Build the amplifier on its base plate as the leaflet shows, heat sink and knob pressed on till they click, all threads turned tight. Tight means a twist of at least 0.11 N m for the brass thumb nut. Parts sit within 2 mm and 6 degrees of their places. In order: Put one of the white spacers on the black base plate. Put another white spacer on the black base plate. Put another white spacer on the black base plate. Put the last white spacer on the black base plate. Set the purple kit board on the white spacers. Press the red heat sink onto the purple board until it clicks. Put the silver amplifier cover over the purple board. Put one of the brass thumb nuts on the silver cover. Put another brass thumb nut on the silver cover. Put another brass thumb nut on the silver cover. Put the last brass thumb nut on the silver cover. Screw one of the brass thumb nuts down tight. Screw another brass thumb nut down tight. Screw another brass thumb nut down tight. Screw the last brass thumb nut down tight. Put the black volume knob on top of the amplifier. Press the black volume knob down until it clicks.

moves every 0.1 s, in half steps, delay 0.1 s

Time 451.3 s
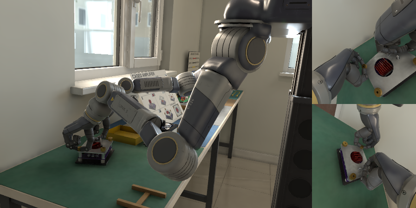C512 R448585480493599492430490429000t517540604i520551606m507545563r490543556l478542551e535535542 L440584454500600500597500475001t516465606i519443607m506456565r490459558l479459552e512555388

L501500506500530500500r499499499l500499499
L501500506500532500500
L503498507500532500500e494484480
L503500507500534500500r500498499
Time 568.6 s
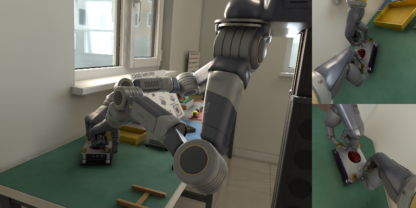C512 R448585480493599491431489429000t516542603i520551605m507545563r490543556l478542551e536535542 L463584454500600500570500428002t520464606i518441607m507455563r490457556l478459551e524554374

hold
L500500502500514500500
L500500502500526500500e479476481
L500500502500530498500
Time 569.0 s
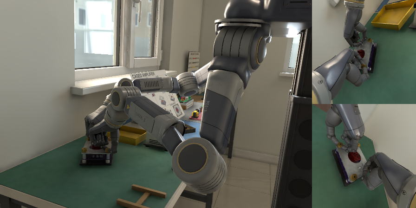C512 R448585480493599491431489429000t516542603i520551605m507545563r490543556l478542551e536535542 L463584454500600500566500425002t520464606i518441607m507455563r490457556l478459551e523553373

L500500502500528498500
L502498502500516500500
hold
hold
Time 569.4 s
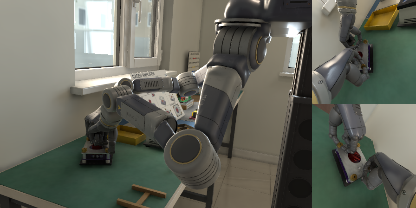C512 R448585480493599492431489429000t516542603i520551605m507545563r490543556l478542551e536535542 L463584454500600500551500414002t520464606i518441607m507455563r490457556l478459551e519549370

Lt498482489i504519488
hold
hold
L502498500
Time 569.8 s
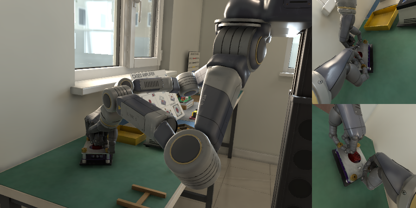C512 R448585480493599492431489429000t516542603i520551605m507545563r490543556l478542551e536535542 L463584454500600500551500414002t519464606i518441608m507455563r490457556l478459551e519549370

hold
hold
L502498502500514500500
L500498502500526500500
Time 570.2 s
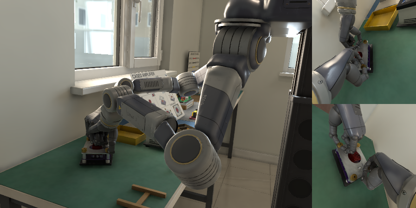C512 R448585480493599491431489429000t516542603i520551605m507545563r490543556l478542551e536535542 L463584454500600500552500414002t518464606i518441608m507455563r490457556l478459551e519549370

L500498502500530500500
L496498499500528500500t500482489i504519487
L496498499500518500500
hold
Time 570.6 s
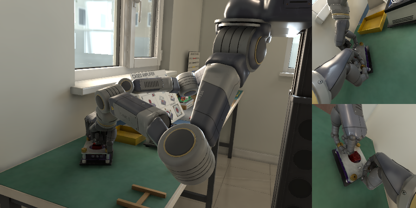C512 R448585480493599492431489429000t516542603i520551605m507545563r490543556l478542551e536535542 L464584455501600501531500405000t519464606i519443608m507455563r490457556l478459551e515545369

hold
Lt499485491i503515490
Lt500495497i501506497
Lt500501500i500499500
Lt500502500i499498500
Lt500503500i500497500
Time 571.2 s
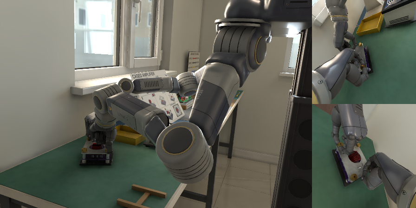C512 R448585480493599492431489429000t516542603i520551605m507545563r490543556l478542551e536535542 L464584455500600501530501404002t519465606i518442608m507455563r490457556l478459551e515545369

Lt500503499i500496499
Lt499507501i499493499m500501505r500502504l500501503
Lt498506501m500501506r500501504
Lt498502500i499498500m500500506r500502507l501502506
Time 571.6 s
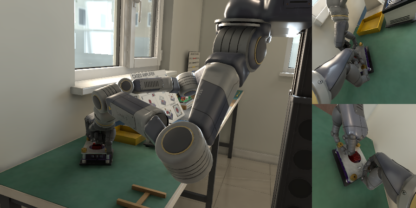C512 R448585480493599492431489429000t516542603i520551605m507545563r490543556l478542551e536535542 L463583454500600501530501405012t519472607i518435608m507456566r490458558l478459552e515545369

Lt499499499m500500506l500501503
Lm500501505r500500503l500500502
Lr500500502l500500502
Lr500500502l501501503
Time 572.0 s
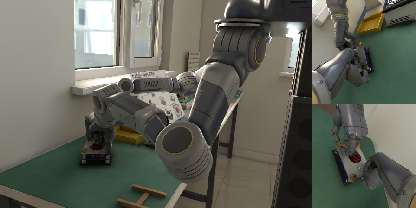C512 R448585480493599492431489429000t516542603i520551605m507545563r490543556l478542551e536535542 L463583454500600501530500405012t517472606i517434608m507457573r490459564l478460556e515545369

hold
Lr500500501
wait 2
L500502500
hold
L500502500
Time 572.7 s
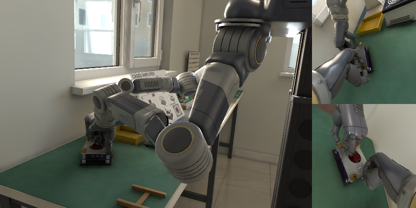C512 R448585480493599492431489429000t516542603i520551605m507545563r490543556l478542551e536535542 L463584454500600501530500405012t517472606i517434608m507457574r490460566l479462559e515545369

hold
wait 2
L500500500498488500500
L502500500498476500500
L502500500500472500500
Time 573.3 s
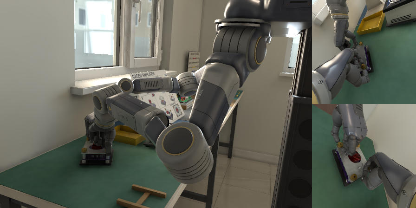C512 R448585480493599492431489429000t516542603i520551605m507545563r490543556l478542551e536535542 L463584454501600500536500407012t517472606i517434608m507457574r490460566l479462559e516546369

L500500500500472500500
L500500500498472500500
L502500502498472500500e511512506
L502500502500472502500
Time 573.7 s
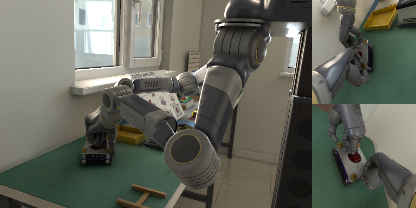C512 R448585480493599492431489429000t516542603i520551605m507545563r490543556l478542551e536535542 L463584454501600500556499417012t517472606i517434608m507457574r490460566l479461559e520549370

L500500500500474502500
L498500500500484500500
hold
hold
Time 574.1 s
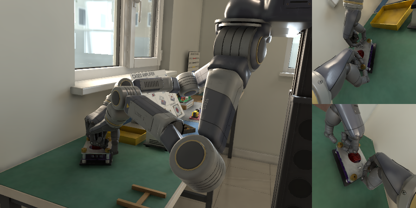C512 R448585480493599492431489429000t516542603i520551605m507545563r490543556l478542551e536535542 L464584454500600500568500426011t517472606i518435607m507457574r490460566l479462559e522552372

L496500497498506500500
L496500497498510500500i500498500
L498502500500508500500
Li499498501
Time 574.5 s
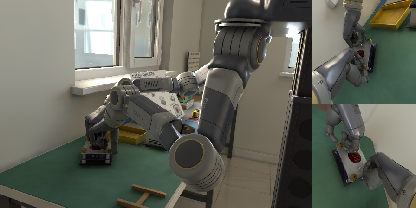C512 R448585480493599492431489429000t516542603i520551605m507545563r490543556l478542551e536535542 L463584454500600499564499423011t517472606i518435607m507457574r490460566l479462559e521551371

hold
Lm500500501
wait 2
Lt500495500i500504500
hold
Li500505500
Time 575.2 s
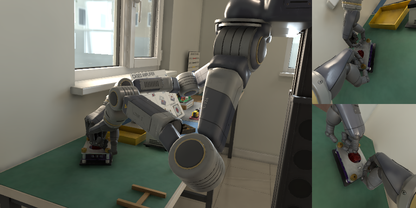C512 R448585480493599492431489429000t516542603i520551605m507545563r490543556l478542551e536535542 L463584454500600500564500423010t517471606i517435608m507457574r490460566l479462559e522551371

Li500505500
Lt500499500i500503500
Lt500498500i500500499
Lt501499499i501505498m500500499
Lt501492495i502512494m500500497r500500498l500499498
Lt502485491i504517490r500500497l501500497
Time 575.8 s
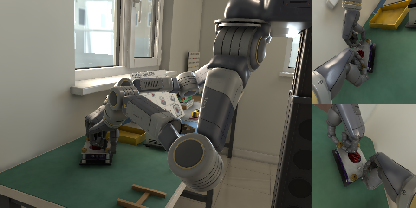C512 R448585480493599491431489429000t516542603i520551605m507545563r490543556l478542551e536535542 L463584454500600500564500423002t518466605i518441608m507457572r490459565l479461558e521551371

Lt502484491i504517489m500500497l501500497
Lt502483491i504518489m500500497r500500497l501500497
Li504518490m500500497r500500497
Lm500500497r500500497l500500498
Lm500500497r500500497l500500498
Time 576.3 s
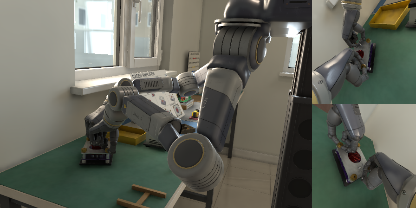C512 R448585480493599492431489429000t516542603i520551605m507545563r490543556l478542551e536535542 L463584454500600500564500423001t517465605i518441608m507457569r490460561l479461555e521551371

hold
L500500500500506500500i504518489m500500497r500499497l500499498
L500500500500518500500
L500498500500528500500
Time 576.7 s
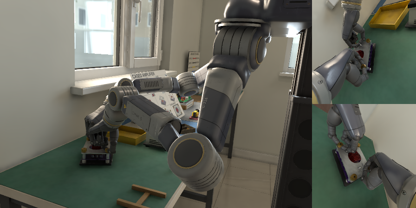C512 R448585480493599492431489429000t516542603i520551605m507545563r490543556l478542551e536535542 L463584454500600500561500420001t518465606i518441608m507457565r491459558l479460552e520550371

L500500500500530500500m500499498r499499499l500499499
L500500500500524500500
hold
Lm500499500r500498499l500499500
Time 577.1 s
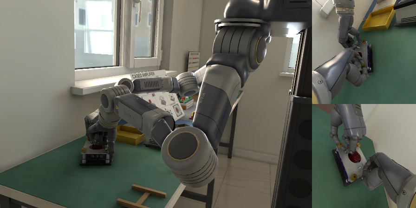C512 R448585480493599492431489429000t516542603i520551605m507545563r490543556l478542551e536535542 L463584454500600500545500411002t519465606i518441608m507456563r490458556l478459551e517547369

hold
hold
L502500500500512500500
L502500500500524500500
L502500500500528498500
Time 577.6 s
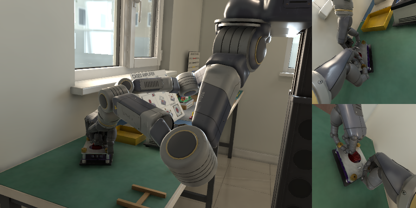C512 R448585480493599491431489429000t516542603i520551605m507545563r490543556l478542551e536535542 L463584454500600500540500408002t520465606i518441608m507455563r490457556l478458551e516545369

L502500500498526498500e476480495
L502500500500518500500
hold
hold
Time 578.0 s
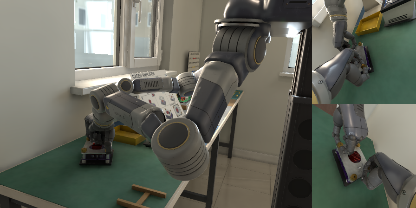C512 R448585480493599491431489429000t516542603i520551605m507545563r490543556l478542551e536535542 L463584454500600500525500403002t521465606i518441608m507455563r490457556l478458551e513543368

L502500500498512500500
L502500500498524500500
L498500500500528500500
L494500501500526500500
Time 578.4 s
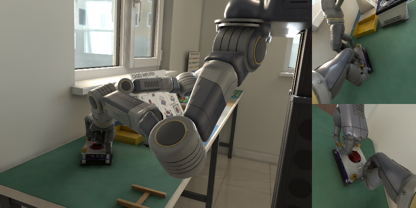C512 R448585480493599492431489429000t516542603i520551605m507545563r490543556l478542551e536535542 L463584455500600499514499401001t520465606i518442608m507455563r490457556l478458551e510541369

L494500501500516500500t498484490
hold
hold
L500500502
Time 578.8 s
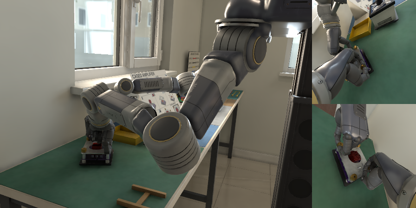C512 R448585480493599492431489429000t516542603i520551605m507545563r490543556l478542551e536535542 L463584455500600500504500400001t521464606i518443608m507455563r490457556l478458551e509541369

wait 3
Lt498486492i503514491
Lt499494497i501506497
Lt500501500i500499500
Lt500502500i500498500
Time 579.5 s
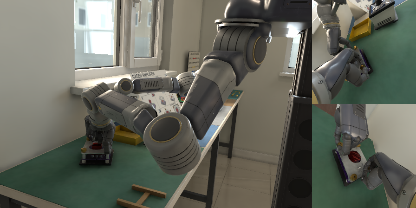C512 R448585480493599492431489429000t516542603i520551605m507545563r490543556l478542551e536535542 L464584455500600500504500400002t520465606i518443608m507455563r490457556l478458551e509541369

Lt500503501i500497500
Lt500504501i500497500
Lt498507500i499492500m500501504r500502504l500501503
Lt497507500m500500506r500501503
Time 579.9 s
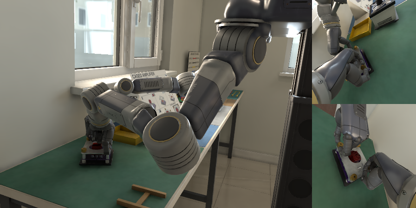C512 R448585480493599492431489429000t516542603i520551605m507545563r490543556l478542551e536535542 L463584455500600500504500400010t520471607i518437608m507455564r490457557l478459552e509541369

Lt498502500i499496500m500500506r500502506l501502506
Lm500500506r500501504
Lm500501505r500500504l500500503
Lr500500502l500500502
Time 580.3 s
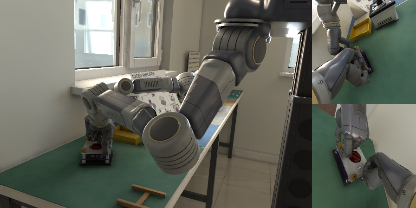C512 R448585480493599492431489429000t516542603i520551605m507545563r490543556l478542551e536535542 L463584455500600500504500400014t518473607i517433608m507456572r490459563l479461557e509541369

Lt499500500r500500502l500500502
hold
Lm499500501r500500502
L500500500r500501501
L498490500r500501501
L496476499
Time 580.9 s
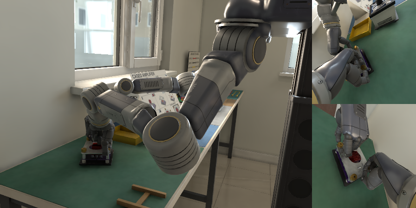C512 R448585480493599492431489429000t516542603i520551605m507545563r490543556l478542551e536535542 L463583455500600500504500400014t517473607i517433608m506457574r490460566l478461559e508540369

L498468500
L500468500
L500478502
hold
